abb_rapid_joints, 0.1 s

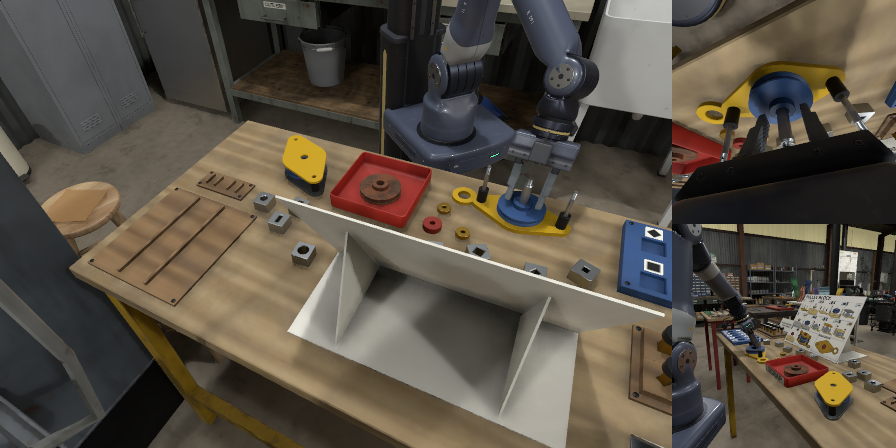R joints 3 20 104 -28 43 69, 471 -96 51, 24 -34 -91, 81 58 0, 47. Torso joints 380. Camera 916 -630 607, -67 22 -70, 36 93 -6
MoveAbsJ [3.4,19.8,104.3,-28.0,43.4,69.5], vmax, fine, tool0;
g_MoveTo 46.8;
Set_torso [380.0];

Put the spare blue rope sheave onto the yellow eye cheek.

MoveAbsJ [3.3,16.4,101.7,-25.4,48.8,65.7], vmax, fine, tool0;
g_MoveTo 86.8;
